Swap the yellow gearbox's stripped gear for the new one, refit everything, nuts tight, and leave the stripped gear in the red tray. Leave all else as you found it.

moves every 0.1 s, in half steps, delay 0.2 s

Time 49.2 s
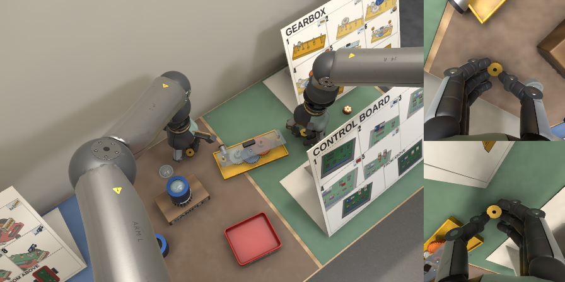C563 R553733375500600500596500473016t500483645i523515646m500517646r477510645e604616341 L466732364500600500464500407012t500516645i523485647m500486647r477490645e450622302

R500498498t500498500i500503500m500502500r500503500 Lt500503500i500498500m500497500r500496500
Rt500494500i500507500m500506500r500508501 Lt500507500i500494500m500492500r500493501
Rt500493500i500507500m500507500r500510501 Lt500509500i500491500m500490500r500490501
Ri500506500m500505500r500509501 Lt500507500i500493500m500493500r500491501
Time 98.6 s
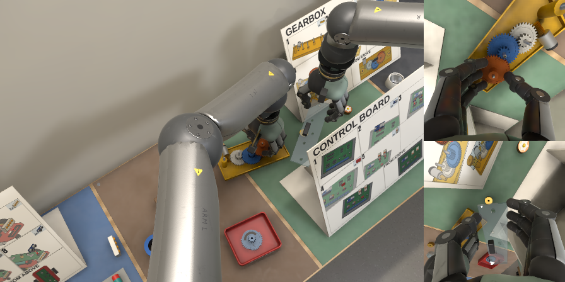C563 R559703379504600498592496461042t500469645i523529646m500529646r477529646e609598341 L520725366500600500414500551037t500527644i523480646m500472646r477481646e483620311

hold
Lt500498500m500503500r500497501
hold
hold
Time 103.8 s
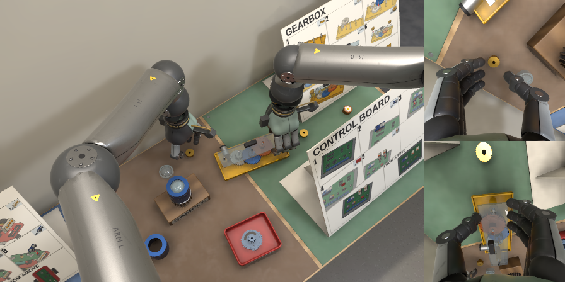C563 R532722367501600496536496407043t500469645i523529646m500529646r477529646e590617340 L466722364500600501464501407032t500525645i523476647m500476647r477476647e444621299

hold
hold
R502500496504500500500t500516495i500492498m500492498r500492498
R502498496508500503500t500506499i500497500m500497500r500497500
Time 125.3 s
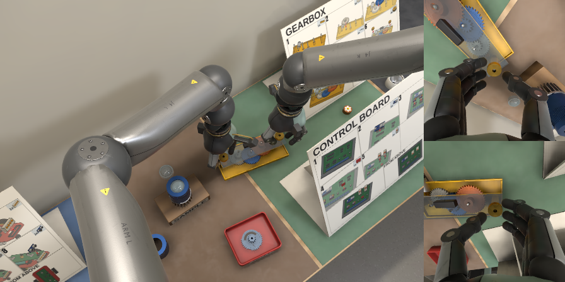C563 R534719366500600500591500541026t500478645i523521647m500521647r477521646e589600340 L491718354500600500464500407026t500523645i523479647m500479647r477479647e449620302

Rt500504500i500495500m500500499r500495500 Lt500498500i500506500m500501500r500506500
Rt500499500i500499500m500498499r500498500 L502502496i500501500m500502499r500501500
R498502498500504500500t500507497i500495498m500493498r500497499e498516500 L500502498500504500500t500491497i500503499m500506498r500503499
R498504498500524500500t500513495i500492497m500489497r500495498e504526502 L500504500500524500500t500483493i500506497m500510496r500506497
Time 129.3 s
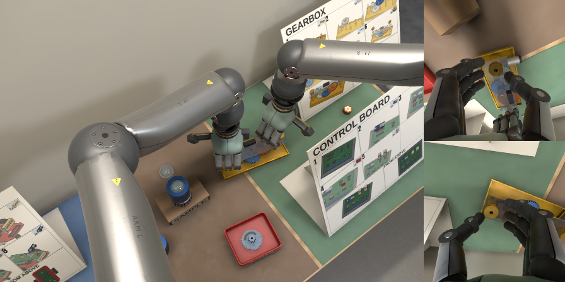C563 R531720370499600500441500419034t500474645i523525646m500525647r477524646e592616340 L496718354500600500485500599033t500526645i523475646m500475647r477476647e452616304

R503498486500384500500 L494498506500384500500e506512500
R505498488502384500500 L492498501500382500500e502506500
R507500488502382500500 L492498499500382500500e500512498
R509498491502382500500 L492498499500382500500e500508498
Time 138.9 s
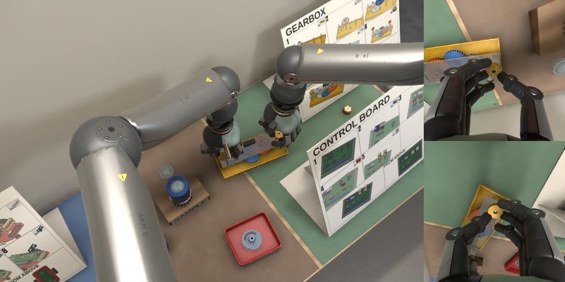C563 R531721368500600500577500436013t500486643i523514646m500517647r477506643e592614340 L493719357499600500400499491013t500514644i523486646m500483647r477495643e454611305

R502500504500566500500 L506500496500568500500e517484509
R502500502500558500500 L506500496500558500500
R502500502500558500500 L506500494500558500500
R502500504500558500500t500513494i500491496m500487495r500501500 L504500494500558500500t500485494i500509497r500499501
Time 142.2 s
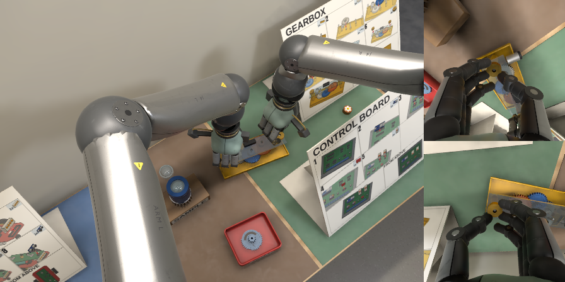C563 R532721372500600500420500440008t500488643i523516646m500514646r477505643e593624339 L496719355500600500515500599012t500514644i523486646m500485646r477496643e459602307

R504498500502522500500t500518491i500481492m500484494 L494500496500520500500i500519492
R504498500502520500500t500517491i500483493m500485494e498492502 L494500496500518500500
R504498500502516500500r500501500 L494500496500516500500t500477488m500513495
R504498500500514498500t500516492m500486494 L494500496500514500500t500478488m500512495r500499500
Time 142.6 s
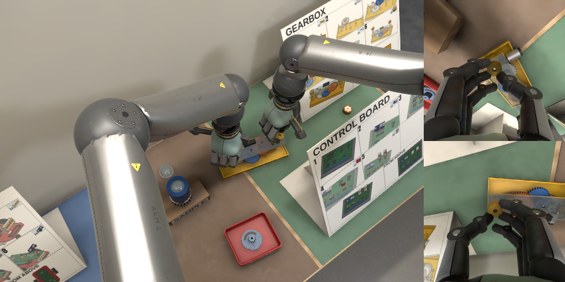C563 R533721372500600500412500453007t500489643i523516646m500514646r477501641e593623339 L496719354500600500530500595007t500512643i523485646m500488645r477500641e458603307

R506498500t500515493i500479492m500487495r500501501 Lt500479489i500518493m500511496
Ri500476490m500491497r500499501
R504498498502500500500t500512495m500493498r500499501 Lt500480490m500510496r500498501
Rr500499500
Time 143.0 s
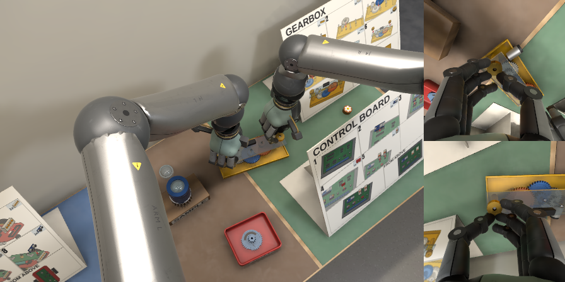C563 R533721372500600499408500462000t500492642i523518647m500509644r477502641e593623339 L496719354500600500539500592006t500512643i523485646m500488645r477501641e459603307

Rt500510495i500482493m500494498r500501500
Rt500507497i500487496m500496499 Lt500484493i500513495m500507497
Rt500502499i500495499m500499499r500501500 Lt500495498i500505499m500503499r500501500
R504498498t500499500i500499500m500500499 L494500498502500502500t500500499i500499500m500499500r500500499
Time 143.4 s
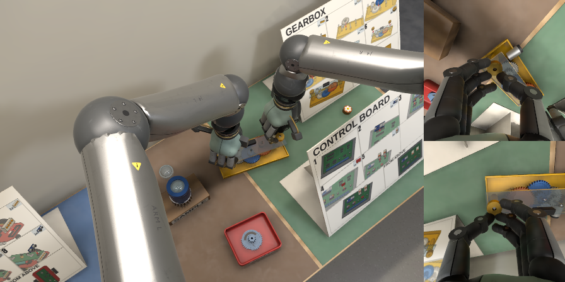C563 R533721372500600500407500462000t500491643i523517647m500509645r477502642e593623339 L496719354500600500539500592007t500513643i523485646m500488645r477499641e459602307

R504496498i500500499m500500499 Lt500500499
Ri500500499m500500499r500501500 L496498498t500500499i500499500m500499500r500499500
R504496494t500499499i500500499 L494496500i500499500m500499500r500498501
R505494492500496498500t500497500i500501500m500502500r500504501 L494496502500494500500t500502500i500497500m500497500r500496501
R503494488500476498500t500491501i500504499m500507500r500511502 L494496504500476500500t500507500i500492500m500492500r500488503
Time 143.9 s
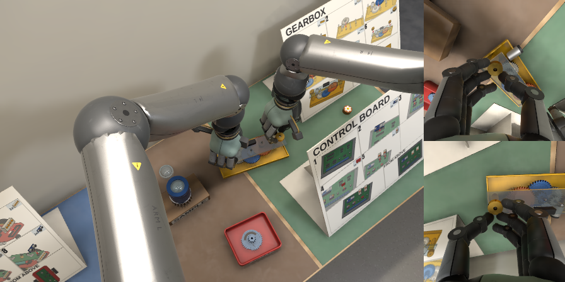C563 R533721372500600500407500462003t500490643i523521647m500511645r477502642e593623339 L496719354500600500540500592011t500516644i523484646m500487645r477499641e459602307

R499494486500450500500t500486502i500508499m500513501r500518504 L494494506500452500500t500511501i500491500m500488501r500482504
R495496488500422500500t500487502i500507498m500514501r500517503 L495496508500422500500t500512501i500494500m500491501r500483504
R493496487500402500500m500513501r500513502 L500498506502402500500r500487503
R493498487500394500500t500494501i500501500m500505501r500507501 L498498506502394500500t500503500
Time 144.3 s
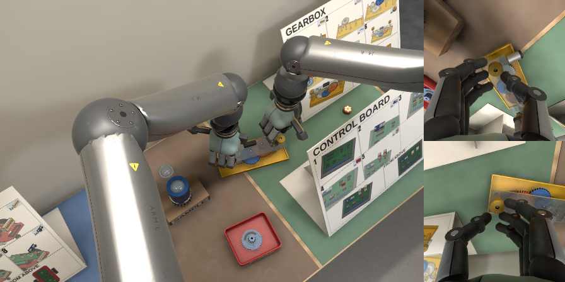C563 R533720371501600500413501451011t500486643i523525647m500515645r477508643e594622340 L495719355500600500528500596019t500519644i523480646m500483646r477492643e457604307

R495498486500390500500i500497501m500499501e486472503 L498498504500390500500t500499500r500496501
R499498486500390500500i500496501r500502501e486466503 L498498504500390500500
R501498486500390500500i500496500m500497500 L496498504500390500500
R505498488500390500500i500496500 L492498503500390500500r500499500
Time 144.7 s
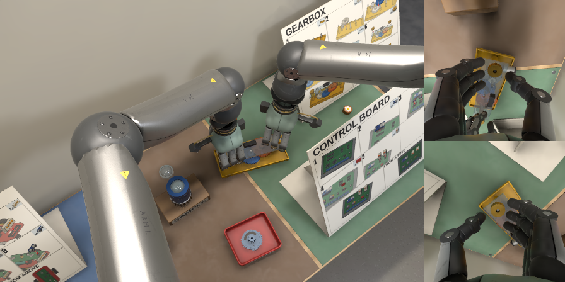C563 R532720368501600500478500402035t500475645i523530646m500528647r477523646e593616340 L495719357500600500447500585034t500528645i523475646m500476646r477477646e455611306

R505498490500390500500 L492500501500390500500e498528496
R507498492500390500500 L492498499500390500500e496524496
R509498493500390500500 L492498497502392500500e494526494
R509498493500390500500 L488500493500390500500e493528491
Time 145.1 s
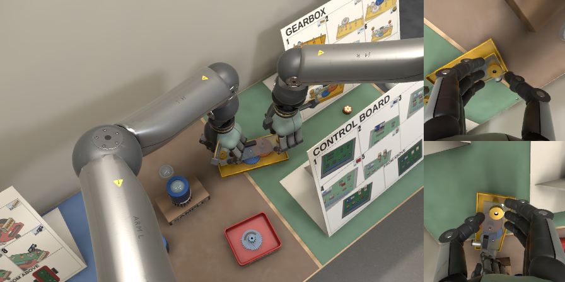C563 R533720366501600500557500418033t500474645i523525647m500525647r477524647e591610341 L493719358500600500402500518033t500526645i523475646m500476646r477476646e453617304

R506498494500394502500t500502500i500498500m500498500r500498500 L490498493500394500500t500499500i500501500m500501500r500501500e494516494
R504500496500412500500i500499500m500499500e494492500 L494500494500412500500t500499500i500501500m500501500r500501500e496510496
R502498498500438500500t500509498i500496499m500495499r500495499 L498498494500438500500t500493498i500504499m500504499r500504499e498500498
R502498500500468500500t500502500i500498500m500498500r500498500 L500498494500468500500t500499500i500501500m500501500r500501500
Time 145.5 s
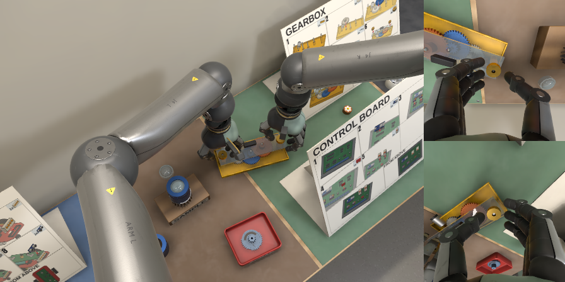C563 R534720366501600500599499486033t500474645i523524647m500525647r477524647e590603341 L491719357500600500419500441033t500526645i523475646m500476646r477476646e451622302

R502498500500490500500t500506498i500496499m500496499r500496499 L500498496t500498500i500501500m500501500r500501500
Rt500498500i500500501m500500501r500501500 Lt500491498i500505499m500505499r500505499
Rt500498500r500501500 Lt500501501i500500501m500500501r500500501
R500498496t500497501m500501500 Lt500497500i500502500m500502500r500502500
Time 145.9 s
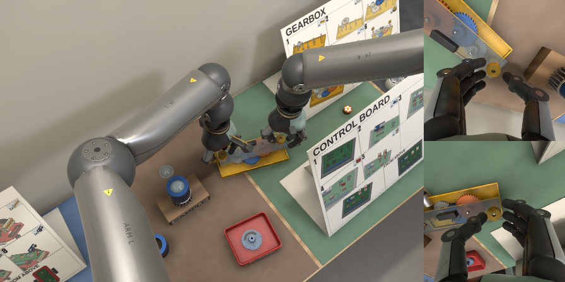C563 R535720366501600500599499516025t500479644i523521646m500521646r477521646e589602340 L490719356500600500440500420028t500523644i523477646m500478646r477478646e450622302

R499498490500500502500 L502496500t500504502i500499501m500499501r500498501
R497496484t500499501 L502494500
R499496488 L500494500t500502501r500499500
R501498492t500502500i500497499m500499500r500499500 L500496498t500499500i500502500m500502500r500502500
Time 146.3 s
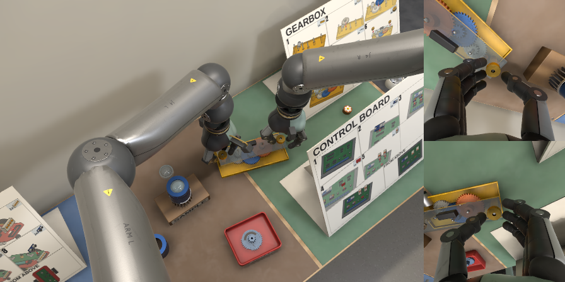C563 R535720366501600500599499515027t500477644i523522647m500522647r477521646e590602341 L490719356500600500439500420024t500521644i523479646m500479647r477479646e450622302

R502500496t500505500i500494500m500495501r500495501 L500498498t500495500i500505500m500506500r500506500
R500502498t500509500m500492501r500492501 L500500498i500505500r500509500
Rt500505500i500495500m500490500r500490500 Lt500495500i500505500m500506500r500505500
R500500498t500505500i500499500m500498500r500494500 Lt500495500i500505500m500501500r500505500
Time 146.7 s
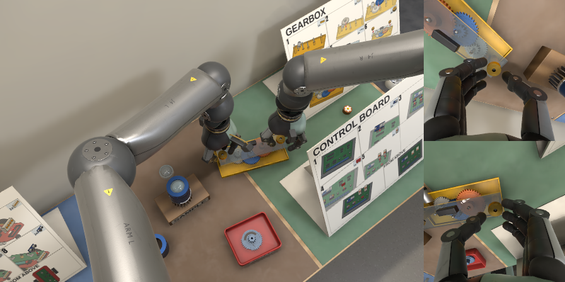C563 R534720364500600500599500516027t500477645i523521647m500521646r477521646e590602341 L490718357500600500439500421025t500522645i523479647m500479647r477479647e450621302

Rt500501499i500498499m500498499r500498499 L500500496t500495500i500505500r500504500
Rt500508497i500495498m500494498r500497498 Lt500494498i500503499m500504499r500503499
Rt500518492i500489496m500488495r500492496 Lt500484493i500508497m500511496r500508497
Rt500523488i500486495m500485494r500489495 Lt500480490i500510495m500514495r500509496
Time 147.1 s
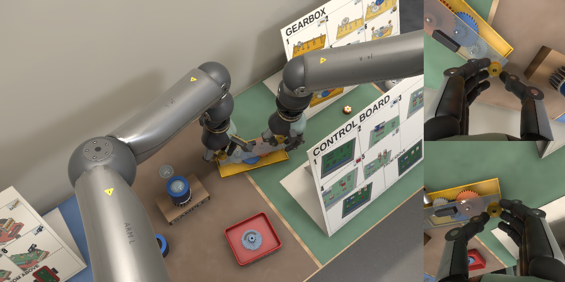C563 R534720364500600500599500515016t500483645i523517647m500517647r477512647e590602341 L490719357500600500439500421017t500517645i523485647m500483647r477487647e450621302

R500500500500502500500t500518491i500488496m500487495r500493497 L502500498t500483491i500509496m500512495r500507497
R500500504500504500500t500518491i500486495m500486494r500495498 L502500496500502500500t500483492i500510496m500514495r500504498
R497498508500504500500t500519490i500485494m500484494r500497499 L504500494500506500500i500511496r500502499
R497498510500506502500t500521489i500483493m500483493r500497499 L505500492500508500500t500480491i500513495m500516494r500503499
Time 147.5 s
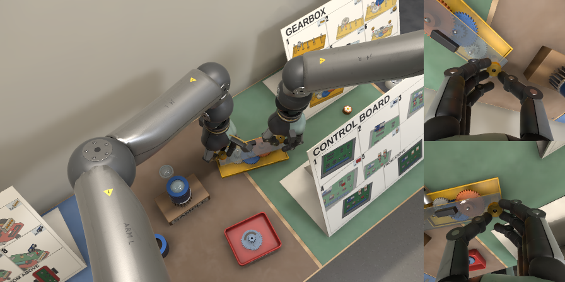C563 R534721364500600500599500515010t500487643i523516646m500515647r477504642e590602341 L490719357500600500439500420013t500514644i523486646m500484647r477495643e450622302

R495498514500508502500t500522488m500482493r500497499 L505500490500508500500t500477488i500515494m500518493r500504498
R493498516500510500500t500521489m500483493 L505500490500510500500t500476488r500504498
R493498516500510500500t500519490m500485494r500499500 L505500490500510500500t500478489i500517494m500516494r500503499
R493498514500510502500t500518491i500485495r500501501 L507500490500510500500t500481490i500517493m500514495r500501500
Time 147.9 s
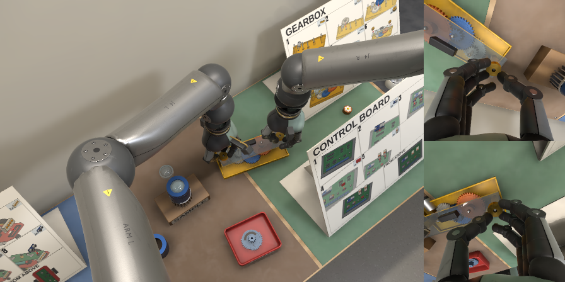C563 R534721366500600500599500511009t500488643i523516646m500515646r477501642e589603340 L491719356500600500436500423012t500514644i523485646m500484647r477497642e449622302

R493498514500510502500t500517492i500486495m500486495 L507500490500510500500t500484492m500513495r500499501
R495498512500508500500t500516492r500502501 L507502490500508500500t500486493m500512495r500498501
R497498510500506500500i500482493r500501500 L505502490500506500500t500487494i500514495m500509497
R500498506500506500500t500512494i500483494m500496499 L503502492500504500500t500491496i500513496m500505498
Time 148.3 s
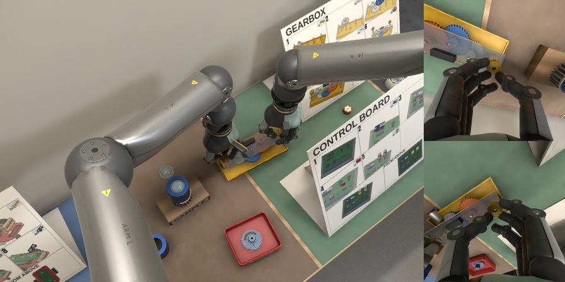C563 R532721370500600500600500503005t500489643i523516647m500512646r477500642e587604340 L492718355500600501430500428000t500507641i523484647m500490645r477500641e449621302

Rt500510496i500484495m500498500r500501501 Lt500492497r500498502
Rt500508497i500487496m500499500r500502501 Lt500494498
Rt500507497i500488496m500499500r500502502 Lt500495499i500513496m500504499
Rt500506497i500489496m500499500r500502501 Lt500497499i500512496r500498501
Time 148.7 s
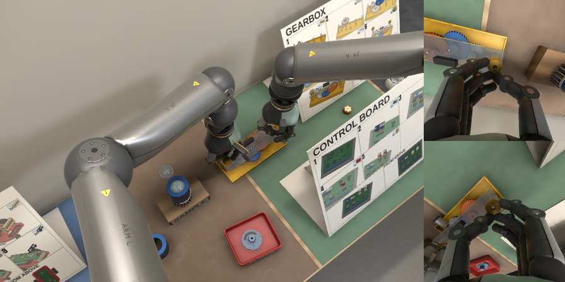C563 R531721371500600500600500500000t500491643i523516647m500506644r477502642e585605340 L493718354500600501428501430000t500505641i523483648m500492645r477498643e449621302

Rt500504498i500492497m500501500 Lt500498499i500508497m500502499
R500496500t500502500i500497499m500500499r500500499 L498504496498502500500t500499500i500503499m500501500r500499500
Rt500501500i500501500m500500499r500499499 L498506496t500500499i500499500m500500499r500501500
R500496498t500500499m500501500r500500499 Lt500501500r500500499
Rt500500499i500501500r500501500 Lm500499500r500499500
R502496500t500499499m500502500r500502500 L500502496t500502501i500500499m500499500
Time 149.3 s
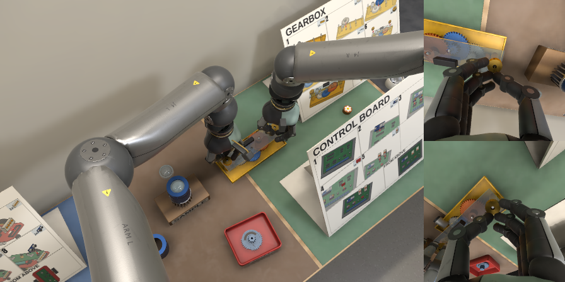C563 R531720371500600500600500500000t500489644i523516647m500507644r477503643e585605340 L493718354500600500428500431000t500506641i523482648m500491646r477496644e449621302

R500496500t500497500i500502500m500503501r500504501 L502502494t500504501i500498499m500496500r500496500
R500496504t500491501i500506499m500509501r500511502 L503502492t500511502i500495499m500491500r500489501
R498498504t500486501i500507499m500512502r500515503 L503502490t500519504i500492499m500486501r500485502
R500500504t500485501i500505499m500511501r500514502 L505500490t500522504i500494499m500487501r500486502
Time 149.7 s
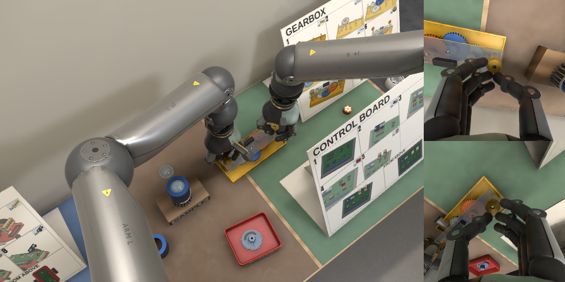C563 R531720372500600500600500499004t500487643i523519648m500509645r477505643e585605340 L493719354500600500428500431001t500507641i523480647m500489645r477494644e449621302

R500500504t500491501i500502500m500508501r500510502 L505498492t500514503i500498500m500492502r500490502
Rt500497501i500499500 Lt500505501i500502500m500498501
Rt500501500r500503501 Lt500499500i500503500m500501500
Rt500502500 Li500503500m500502500
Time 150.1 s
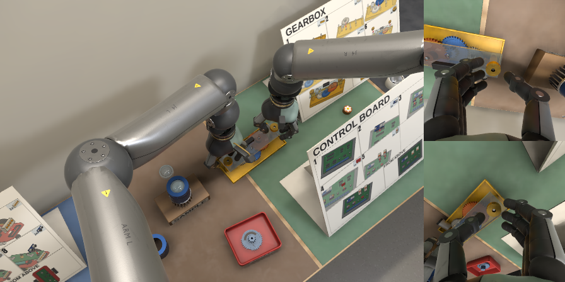C563 R531720373500600500600500499029t500474644i523524647m500521646r477520646e584605340 L494719352500600500428500431033t500526645i523474647m500476646r477480646e449622301

Lt500498500
R500498498i500498500m500499500r500499500 Li500502500m500501500r500501500
R498498500502500502500t500501500i500499500 L502496498
R498498500t500506498i500497499m500497499r500497499 L504494498t500494498i500504499m500504499r500504499
Rt500502500i500498500m500498500r500498500 L504496498t500498500i500503500m500503500r500502500
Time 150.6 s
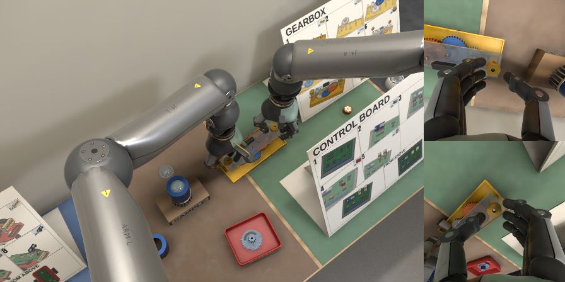C563 R530720373500600500600500499029t500476645i523522647m500522646r477522646e584605340 L494719352500600500428500431029t500524645i523478647m500477647r477479646e449622301

R500500498t500505500i500494500m500495500r500495500 Lt500495500i500506500m500506500r500505500
Rt500507501i500492501m500492501r500492501 Lt500493501m500508500
Rt500509500i500496500m500496500r500496500 Lt500491500i500505500m500504500r500504500
Rt500504500i500495500m500502500r500495500 Lt500496500i500505500r500504500
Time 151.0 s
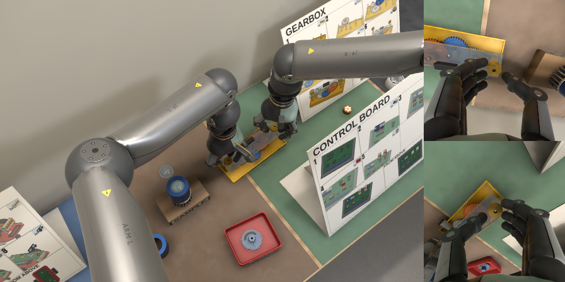C563 R530720374499600500600501499022t500479644i523519646m500519646r477518646e584605340 L494719352500600500428500431022t500521644i523482647m500481646r477482646e449621302

Rt500500499i500498499m500498499r500499499 Lt500501500i500505500m500499500r500504500
Rt500507497i500494498m500492498r500495499 Li500501500r500504500
Rt500514494i500490496m500489497r500493497 L500500496500500502500t500492497i500504498m500504498r500502499
Rt500512495i500492497m500492498r500494498 L500500496t500484494i500506497m500508497r500504498
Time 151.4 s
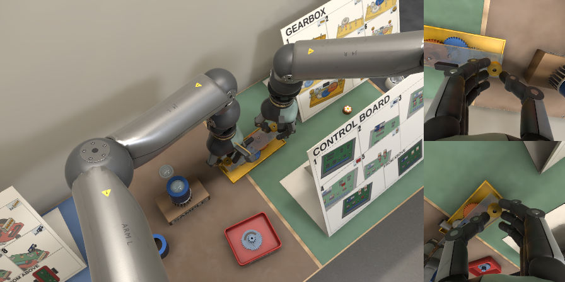C563 R530720374499600500600501499017t500483645i523516647m500518647r477513646e584605340 L494719352500600500428500431017t500518645i523485647m500483647r477486646e449621302

Rt500513494i500492497m500492497 Lt500485495m500507498
Rt500512495 Lt500486494i500508497m500508497r500503498
Ri500491497m500491497r500499500 Lr500502499
Li500509497m500509497
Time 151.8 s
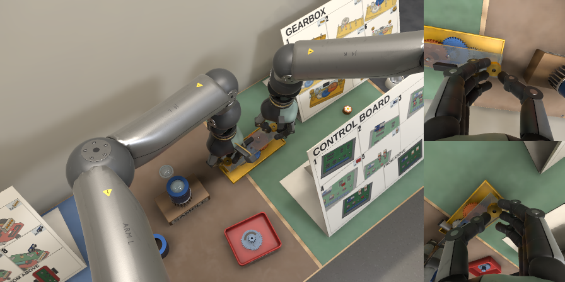C563 R530720374499600500600501499013t500485644i523515646m500516647r477507644e584606340 L494719352499600500428499431013t500515644i523485647m500484646r477490645e449621302

R500500498 L502500498
R500502498500508500500 L502502500500510500500
R500502498500520500500 L504502500500520500500t500486494i500510497m500510497r500501500
R498502498500530500500t500513494i500490496m500490496r500498499 L504502500500528500500t500484493i500511496m500511497r500502500
R498502500500534500500t500515493i500489496m500489496r500497499 L504502500500534500500t500482491i500512495m500512496r500503499
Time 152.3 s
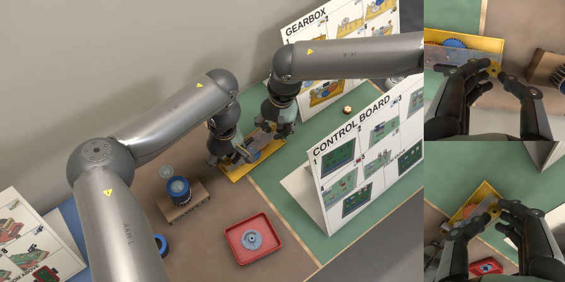C563 R530720374499600501600501495013t500485644i523515646m500516647r477507644e584606340 L494719352500600500424499434013t500514644i523485647m500484646r477492644e449621302

R500500500500534500500t500517492i500488495m500487495r500496498 L504502498500536500500
R500500500500532500500i500488496m500488496 L504502496500534500500t500483492i500514495r500503499
R500500502500530500500t500516493 L504500496500530500500e510490507
R502500502500524500500 L504500494500524500500
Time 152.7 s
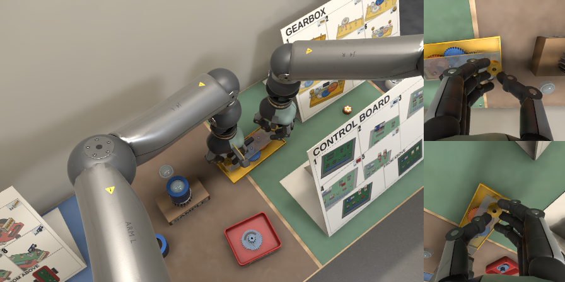C563 R529721374500600501596500471010t500487643i523514646m500515646r477504643e584608340 L494719353500600500411500454008t500512643i523484646m500487645r477494643e450620302

R502500500500516502500 L502500494500514500500i500516494m500508497
hold
L498502494498502502500t500486493i500516495m500506498
R504500500500502500500
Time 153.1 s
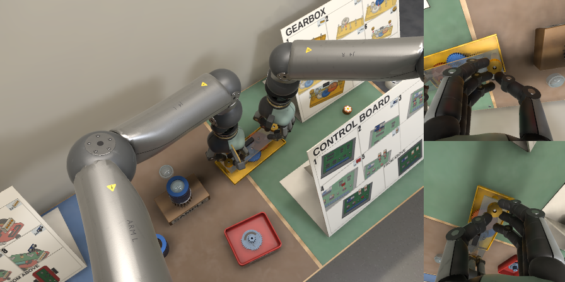C563 R529721374499600501591501458010t500487643i523515647m500515646r477503642e584610340 L495719354500600500406500467001t500509642i523483647m500490645r477496643e451618303

hold
R504500502500504500500 Lt500488494i500515495
R502500502500516500500 Lt500490495
R502502502498530500500
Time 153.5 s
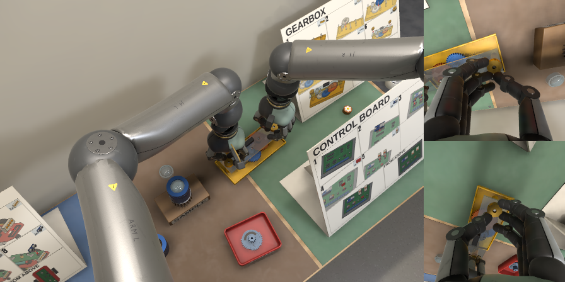C563 R529721374500600501591501458009t500487643i523515647m500514646r477503642e584610340 L495719354500600500405500467000t500507642i523483647m500490645r477496643e451618303

R500502504498546500500 Lt500492497i500514496m500504499r500499501
R499500508500560500500t500513494i500484494
R501502508500566500500t500514493i500487495 Lt500493497i500514496
R503502510500566500500 Li500514496r500499501
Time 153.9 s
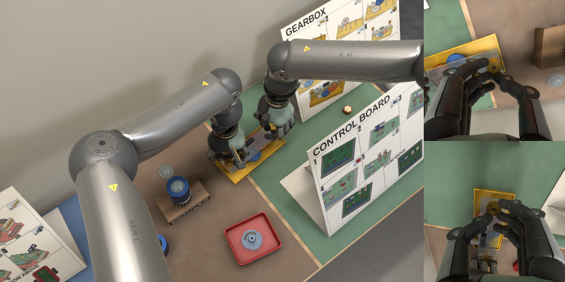C563 R528721374500600500581500441005t500489643i523516647m500511645r477503642e584612339 L495719353500600500405500467000t500506641i523482648m500490645r477496643e451618303

R505500512500566500500t500515493i500486495m500493498r500499500 Lt500495498i500513496m500503499r500498501
R507500511500562500500 Lt500496498
R509500511500558500500 Lt500497498i500512496m500502499r500498500
R511500511500554498500t500510495i500485496 Lt500498499
